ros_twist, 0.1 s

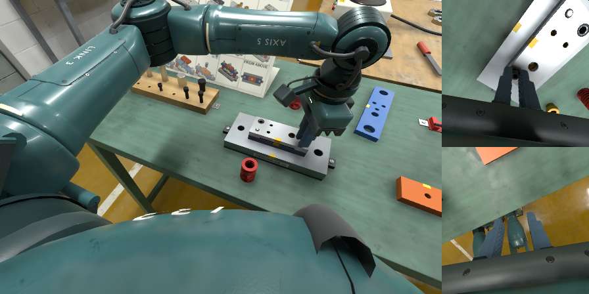R 309 -266 146, 0 0 -100, -23 -97 0, 36. L 427 -18 74, 2 2 -100, 90 43 2, 12. Base. Head 24 52. Camera 98 31 404, 56 25 -79, 41 -91 0

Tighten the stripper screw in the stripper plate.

right_twist: {linear: {x: 0.000, y: 0.000, z: 0.000}, angular: {x: 0.00, y: 0.00, z: 0.00}}
right_gripper: {position: 0.036}
left_twist: {linear: {x: 0.000, y: -0.011, z: 0.000}, angular: {x: 0.04, y: 0.08, z: -2.25}}
left_gripper: {position: 0.000}
cmd_vel: {linear: {x: 0.000, y: 0.000}, angular: {z: 0.00}}
head: {pan: 0.00, tilt: 0.00}
